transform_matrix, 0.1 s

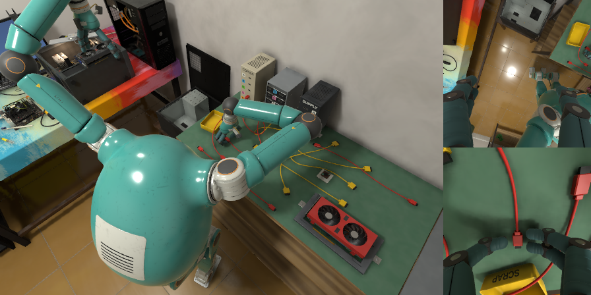R 423 -78 808, 7 11 -99, -86 51 0, 26, tips 0 -22 129, 12 21 131, -12 21 131. L 329 389 1221, 0 0 -100, 0 -100 0, 126, tips 0 75 145, 12 -74 147, -12 -74 147. Base. Camera -271 -395 1722, 55 28 -79, 41 -91 -4
right matrix: -0.501 -0.863 0.066 0.423 -0.856 0.506 0.111 -0.078 -0.129 0.000 -0.992 0.808; gripper: 0.026; thumb: 0.000 -0.022 0.129; index: 0.012 0.021 0.131; middle: -0.012 0.021 0.131
left matrix: 1.000 0.001 0.001 0.329 0.001 -1.000 0.000 0.389 0.001 0.000 -1.000 1.221; gripper: 0.126; thumb: 0.000 0.075 0.145; index: 0.012 -0.074 0.147; middle: -0.012 -0.074 0.147
base: 0.000 0.000 0.000

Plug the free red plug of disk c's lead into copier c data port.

right matrix: -0.501 -0.863 0.067 0.423 -0.856 0.506 0.111 -0.078 -0.129 -0.002 -0.992 0.799; thumb: 0.000 -0.023 0.129
left matrix: 1.000 0.000 0.000 0.329 0.000 -1.000 0.000 0.389 0.000 0.000 -1.000 1.221
